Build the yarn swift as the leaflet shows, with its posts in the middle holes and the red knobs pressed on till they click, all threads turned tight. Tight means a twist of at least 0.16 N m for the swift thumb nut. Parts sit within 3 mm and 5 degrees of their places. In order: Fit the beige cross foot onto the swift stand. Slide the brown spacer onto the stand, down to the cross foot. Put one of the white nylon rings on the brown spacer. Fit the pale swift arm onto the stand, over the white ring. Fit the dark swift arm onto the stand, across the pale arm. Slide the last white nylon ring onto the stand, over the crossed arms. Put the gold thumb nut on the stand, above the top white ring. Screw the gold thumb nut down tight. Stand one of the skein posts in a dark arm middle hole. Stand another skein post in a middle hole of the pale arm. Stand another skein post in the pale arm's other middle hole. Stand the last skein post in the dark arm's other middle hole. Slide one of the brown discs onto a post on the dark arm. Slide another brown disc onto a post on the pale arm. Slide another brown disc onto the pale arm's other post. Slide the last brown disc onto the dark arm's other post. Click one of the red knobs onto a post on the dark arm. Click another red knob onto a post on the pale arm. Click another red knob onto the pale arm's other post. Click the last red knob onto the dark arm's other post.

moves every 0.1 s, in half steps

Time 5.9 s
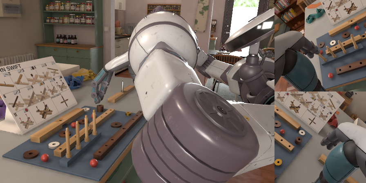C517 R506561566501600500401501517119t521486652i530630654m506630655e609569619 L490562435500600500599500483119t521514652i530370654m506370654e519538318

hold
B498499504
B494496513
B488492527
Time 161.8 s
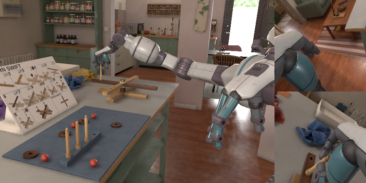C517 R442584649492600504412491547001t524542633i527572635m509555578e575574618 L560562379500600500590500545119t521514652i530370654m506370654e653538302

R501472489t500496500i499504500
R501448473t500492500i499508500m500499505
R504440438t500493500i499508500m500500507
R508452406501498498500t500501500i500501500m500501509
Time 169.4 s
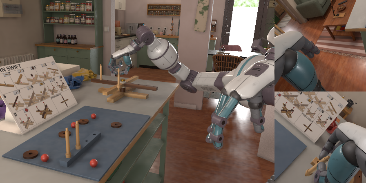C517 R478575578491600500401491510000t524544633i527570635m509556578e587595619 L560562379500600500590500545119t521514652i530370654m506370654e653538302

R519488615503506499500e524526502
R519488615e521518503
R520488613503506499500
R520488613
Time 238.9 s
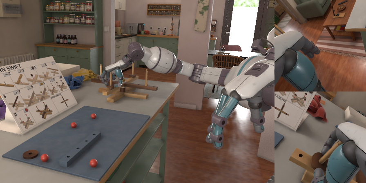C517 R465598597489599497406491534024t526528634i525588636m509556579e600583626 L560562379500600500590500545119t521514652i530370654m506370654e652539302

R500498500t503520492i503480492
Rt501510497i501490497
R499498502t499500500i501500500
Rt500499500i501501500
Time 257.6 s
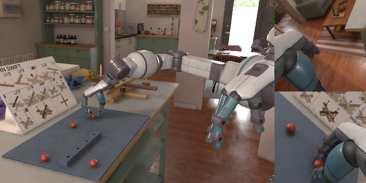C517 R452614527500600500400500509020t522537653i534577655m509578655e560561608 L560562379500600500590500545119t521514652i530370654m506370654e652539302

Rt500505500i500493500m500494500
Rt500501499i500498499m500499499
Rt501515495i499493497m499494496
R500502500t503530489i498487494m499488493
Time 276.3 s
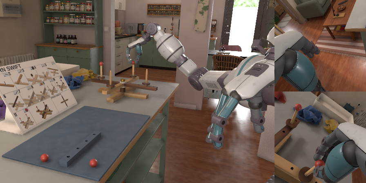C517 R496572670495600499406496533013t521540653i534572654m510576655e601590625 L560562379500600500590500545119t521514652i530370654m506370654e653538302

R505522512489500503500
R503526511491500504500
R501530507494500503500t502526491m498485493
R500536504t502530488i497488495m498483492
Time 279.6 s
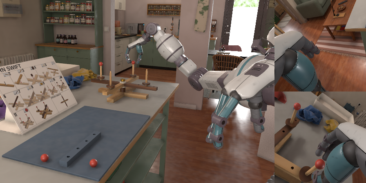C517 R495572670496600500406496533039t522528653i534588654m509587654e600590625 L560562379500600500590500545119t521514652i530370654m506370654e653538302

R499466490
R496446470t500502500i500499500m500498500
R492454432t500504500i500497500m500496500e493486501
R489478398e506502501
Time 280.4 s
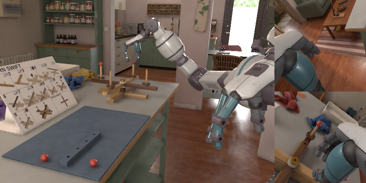C517 R492565640496600501405496531028t522535653i533584654m509582654e601591624 L560562379500600500590500545119t521514652i530370654m506370654e653538302

R487520381498494499500t500497501i500500501m500501501
R487518381498492499500t500499500i500499500
R489518382496492498500t500499500m500501500e496494500
R486518383496492498500
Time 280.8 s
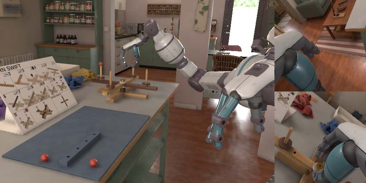C517 R490569616497600501404497527030t522533653i534583655m509583655e600592624 L560562379500600500590500545119t521514652i530370654m506370654e653538302

R487520381498492499500
R487518381497492501500
R487518381497492501500
R486518383498492499500
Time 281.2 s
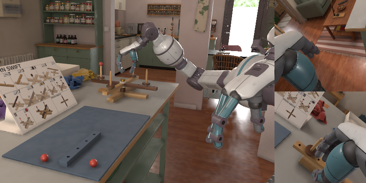C517 R487573592497600500403497522030t522533653i534583654m509583654e597590624 L560562379500600500590500545119t521514652i530370654m506370654e653538302

R486518383498492499500e473468499
R486518383498494499500
R489518382498494499500
R489516382498492499500
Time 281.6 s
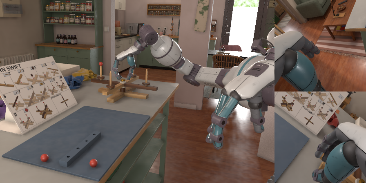C517 R485577568498600500402498518030t522533653i534583654m509583654e590583623 L560562379500600500590500545119t521514652i530370654m506370654e652538302

R488518384498492499500
R486518383500492500500
R486518383500492500500
R488518384497492501500
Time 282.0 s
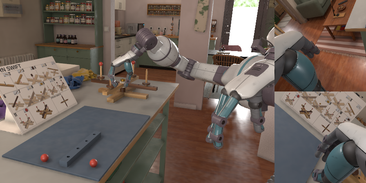C517 R482581544499600501401498512030t522533653i534583654m509583654e580573620 L560562379500600500590500545119t521514652i530370654m506370654e652538302

R488518384497494501500
R488518384498492499500
R487516381500492500500
R487518381500492500500
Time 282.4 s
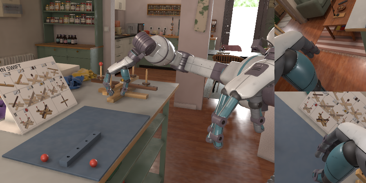C517 R480585520499600500400499507030t522533653i534583654m509583654e567561613 L560562379500600500590500545119t521514652i530370654m506370654e652538302

R488518384499492502500
R488518384497494501500
R488516384497494501500e431444435
R486516383498492499500
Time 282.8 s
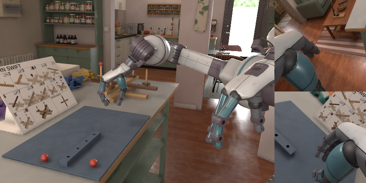C517 R477588496499600500400499503030t522533653i534583654m509583654e552547601 L560562379500600500590500545119t521514652i530370654m506370654e652538302

R486518383498492499500
R486518383499492502500
R488516384499492502500e438460414
R486516383499492502500e439466407
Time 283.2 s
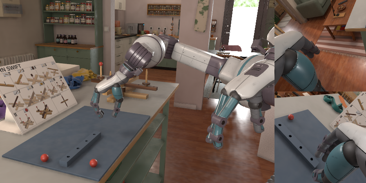C517 R475592472500600500400500497030t522533653i534583654m509583654e539537584 L560562379500600500590500545119t521514652i530370654m506370654e653538302

R485518385498494499500e443470405
R486518383498494499500e446476402
R486516383499494502500
R487518386
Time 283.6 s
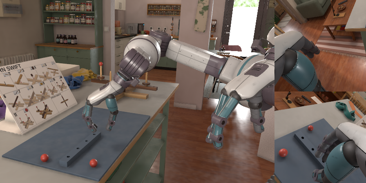C517 R472596449501600500400501493030t522533653i534583654m509583654e527531563 L560562379500600500590500545119t521514652i530370654m506370654e653538302

R488524389499496502500
R490534401e465504410
R491542429e473514433
R494542460
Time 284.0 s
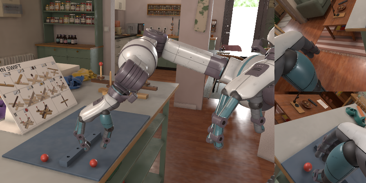C517 R470603429501600501400501491030t522533653i534583654m509583654e520531544 L560562379500600500589500545119t521514652i530370654m506370654e653538302

R496524486
R498508499
R499500502
hold
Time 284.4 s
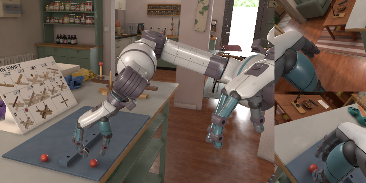C517 R470606427500600500400500491030t522533653i534583654m509583654e519532542 L560562379500600500590500545119t521514652i530370654m506370654e653538302

R500508500
R502526501
R505544503t500502500i500498500m500498500
R504546502497498501500t500504500i500495500m500495500
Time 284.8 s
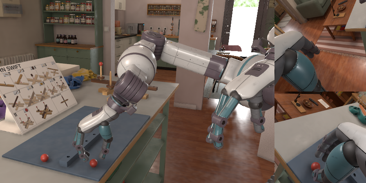C517 R470611427500600500400500491029t522533653i534583654m509583654e518533542 L560562379500600500590500545119t521514652i530370654m506370654e653538302

R501534498
R500516500500500500500t500504500i500495500m500495500
Rt500503500i500495500m500495500
R500500500t500503500i500495500m500495500
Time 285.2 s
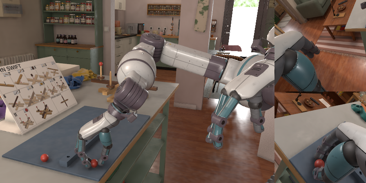C517 R470615427500600499400500491019t522537653i534576655m509577655e518535542 L560562379500600500590500545119t521514652i530370654m506370654e653538302

Rt500499500i500495500m500501500
Rt500509498i499496499m500496498
Rt502523493i498491496m499489495
R501494503t503528490i498489495m499487494
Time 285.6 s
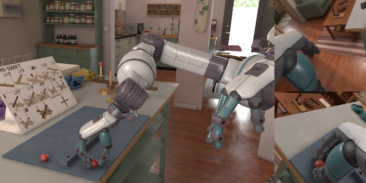C517 R470615427500600499400500491016t522538653i533574655m509575654e518535542 L560562379500600500590500545119t521514652i530370654m506370654e653538302

R500474512t503527491i498488496m499487495
R500454530i498487496e514488537
R497444564t502525491e524490568
R496448596e534496592
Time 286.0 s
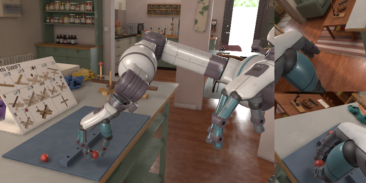C517 R470608433500600500400500491014t522540653i534574655m509575655e520533549 L560562379500600500590500545119t521514652i530370654m506370654e653538302

R496456612500502500500t502526491m499486494e541504604
R497466614500504500500t503530489i497485494m499484493e545510605
R495470613t503533487i497483493m499483492e549516602
R495472613501504498500t504536485i497482492m499482491e553520599
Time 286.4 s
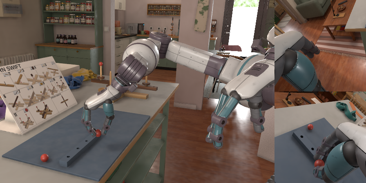C517 R469600456499600499400499492014t522540653i534573654m509574654e530535570 L560562379500600500590500545119t521514652i530370654m506370654e653538302

R496472616500504500500i497482493e556526594
R496472616500504500500e559528592
R496472616500504500500e560532585
R496472616501504498500e560538578
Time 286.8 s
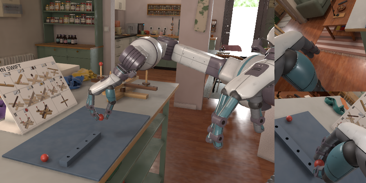C517 R468594480499600498400498495014t522540653i534573654m510575654e542541589 L560562379500600500590500545119t521514652i530370654m506370654e653538302

R494472615503504499500e560544574
R494472615502504501500
R495472613500504500500
R497470614500506500500
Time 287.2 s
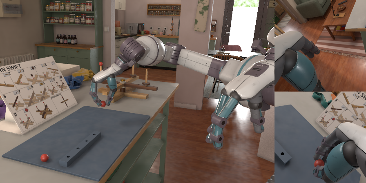C517 R467588503498600499400498498014t522540653i534573654m510575654e555550604 L560562379500600500590500545119t521514652i530370654m506370654e653538302

R496472616
R496472616502504501500
R496474616502504501500
R495472613500504500500
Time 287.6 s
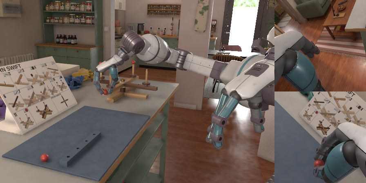C517 R466582527497600499400497501014t522540653i534573654m510575654e567560613 L560562379500600500590500545119t521514652i530370654m506370654e653538302

R495472613501504498500
R495472613501504498500
R496472616502504501500
R496472616502506501500
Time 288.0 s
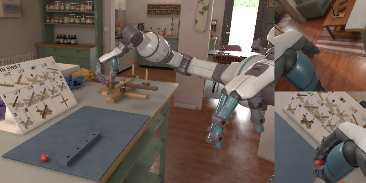C517 R466576551497600498400497503014t522540653i534573654m510575654e575569618 L560562379500600500590500545119t521514652i530370654m506370654e653538302

R496472616e531524515
R495472613502504501500e526516512
R495472613502504501500
R495474613
